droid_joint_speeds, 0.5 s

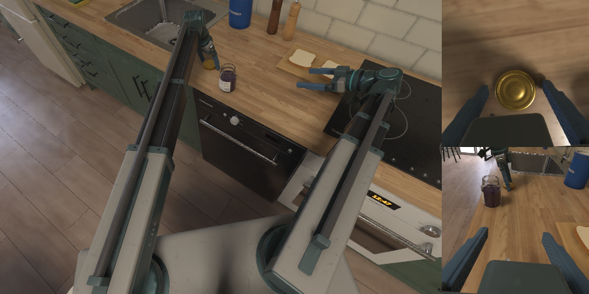R joints 45 69 69 65 -87 -89, 591 -412 1053, 68 60 -43, 66 -75 0, 80. L joints -16 194 220 9 -75 -33, 884 -106 927, 21 -22 -95, -74 -67 -1, 80. Torso joints 666. Camera 30 -13 1601, 51 -9 -85, -17 -99 0

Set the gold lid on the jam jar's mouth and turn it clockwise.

[0.00, 0.000, 0.000, 0.00, 0.00, 0.00, 0.00, 0.00, 0.001, 0.001, 0.00, 0.00, 0.00, 0.50, 0.000]
